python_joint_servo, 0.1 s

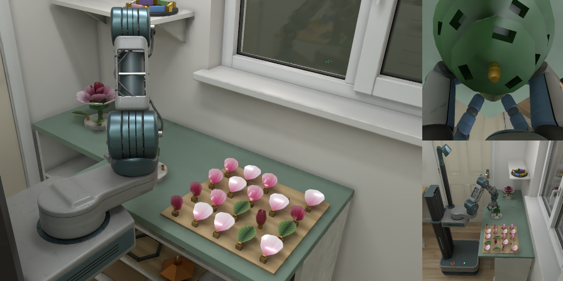R joints 11 -55 30 119 -11 31 -130, 428 248 54, -11 11 -99, -99 0 11, 52, tips 0 -36 157, 36 0 158, 0 35 157, -35 0 157. Torso joints 578. Base. Camera -369 -664 771, 73 51 -47, 59 -81 4
arm.servo_j([0.189, -0.966, 0.530, 2.069, -0.184, 0.535, -2.267])
arm.gripper.move(0.052)
arm.move_thumb(0.000, -0.036, 0.157)
arm.move_index(0.036, 0.000, 0.158)
arm.move_middle(0.000, 0.035, 0.157)
arm.move_ring(-0.035, 0.000, 0.157)
torso.move(0.578)
base.move(0.000, 0.000, 0.000)

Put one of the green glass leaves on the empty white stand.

arm.gripper.move(0.055)
arm.move_thumb(0.000, -0.038, 0.157)
arm.move_index(0.037, 0.000, 0.157)
arm.move_middle(0.000, 0.037, 0.157)
arm.move_ring(-0.037, 0.000, 0.157)
